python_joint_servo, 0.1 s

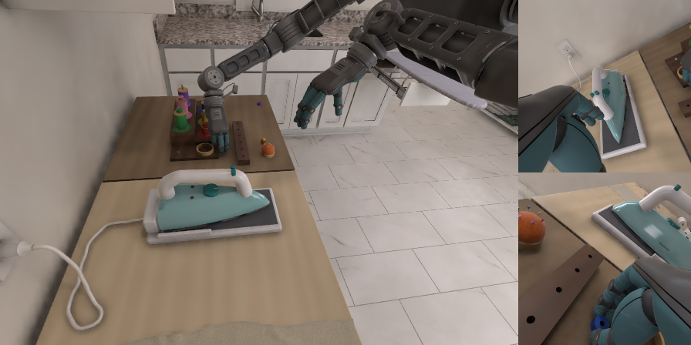R joints 37 32 -47 63 84 -63 -73, 561 -206 15, 0 0 -100, 18 98 0, 14, tips 15 32 124, 24 60 125, 7 60 125, -10 41 61. L joints 78 39 -94 136 38 -93 96, 395 60 254, 0 0 -100, -100 0 0, 96, tips 15 12 123, 21 -106 124, 4 -106 125, -13 -107 122. Torso joints 550. Base. Camera 778 494 567, -34 -65 -68, -91 42 6
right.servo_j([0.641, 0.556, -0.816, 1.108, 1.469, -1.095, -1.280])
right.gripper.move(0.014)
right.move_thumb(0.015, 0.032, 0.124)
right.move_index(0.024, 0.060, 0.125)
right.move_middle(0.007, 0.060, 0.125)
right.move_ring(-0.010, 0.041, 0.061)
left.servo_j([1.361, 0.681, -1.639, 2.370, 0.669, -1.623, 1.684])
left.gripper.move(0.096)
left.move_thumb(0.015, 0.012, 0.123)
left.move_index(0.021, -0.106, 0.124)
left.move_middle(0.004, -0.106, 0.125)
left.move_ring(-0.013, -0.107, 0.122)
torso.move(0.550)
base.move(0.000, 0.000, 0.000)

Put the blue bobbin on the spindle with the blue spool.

right.servo_j([0.645, 0.581, -0.810, 1.159, 1.466, -1.113, -1.243])
right.gripper.move(0.000)
right.move_thumb(0.015, 0.034, 0.124)
right.move_index(0.024, 0.059, 0.125)
right.move_middle(0.007, 0.059, 0.125)
right.move_ring(-0.010, 0.042, 0.060)
